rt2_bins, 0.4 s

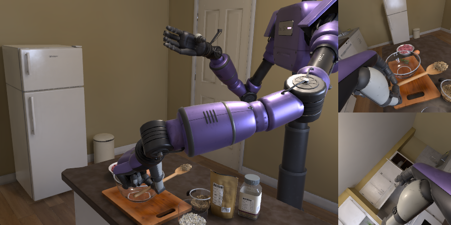R 650 -34 689, 10 98 15, 96 -13 24, 168, tips 26 -19 216, 37 182 218, 7 183 219, -22 184 213, -49 181 180. L 730 692 153, -20 -33 -92, -79 62 -4, 0, tips 29 -66 196, 32 -94 198, 11 -78 115, -17 -74 103, -36 -67 95. Camera 583 1731 702, 8 -97 -25, -100 -9 2

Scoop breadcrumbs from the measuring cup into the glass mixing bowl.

0 128 128 128 128 128 128 0 128 128 128 128 128 128 128 128 128 128 128 128 128 128 128 163 132 136 128 127 149 255 128 128 128 128 128 128 128 128 128 128 128 128 128 128 128
